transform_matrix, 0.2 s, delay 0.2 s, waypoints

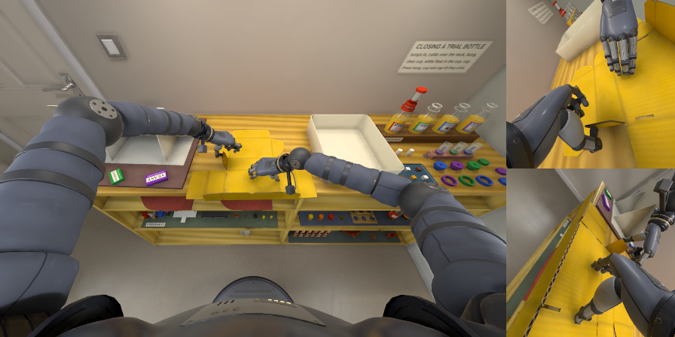R 549 -49 854, 27 -2 -96, 15 99 3, 96, tips 12 -11 123, 18 102 125, 4 101 125, -13 103 122, -28 101 104. L 657 107 887, 8 -5 -100, -31 95 -7, 28, tips 16 -16 107, 16 -75 107, 6 -44 75, -10 -40 66, -22 -39 60. Base. Head 0 52. Camera 120 -1 1460, 62 0 -78, 0 -100 0
right matrix: -0.950 0.151 0.274 0.549 0.152 0.988 -0.017 -0.049 -0.274 0.026 -0.961 0.854; gripper: 0.096; thumb: 0.012 -0.011 0.123; index: 0.018 0.102 0.125; middle: 0.004 0.101 0.125; ring: -0.013 0.103 0.122; little: -0.028 0.101 0.104
left matrix: -0.946 -0.313 0.078 0.657 -0.318 0.947 -0.050 0.107 -0.058 -0.072 -0.996 0.887; gripper: 0.028; thumb: 0.016 -0.016 0.107; index: 0.016 -0.075 0.107; middle: 0.006 -0.044 0.075; ring: -0.010 -0.040 0.066; little: -0.022 -0.039 0.060
base: 0.000 0.000 0.000
head: 0.000 0.902

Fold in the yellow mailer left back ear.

right matrix: -0.954 0.155 0.256 0.549 0.151 0.988 -0.037 -0.053 -0.259 0.003 -0.966 0.834; gripper: 0.093; thumb: 0.015 -0.007 0.124; index: 0.021 0.102 0.126; ring: -0.012 0.102 0.122
left matrix: -0.963 -0.263 0.060 0.659 -0.265 0.964 -0.034 0.110 -0.049 -0.049 -0.998 0.882; gripper: 0.024; thumb: 0.017 -0.016 0.106; index: 0.017 -0.067 0.107; middle: 0.006 -0.043 0.074; ring: -0.010 -0.040 0.065; little: -0.021 -0.039 0.059
head: 0.002 0.901
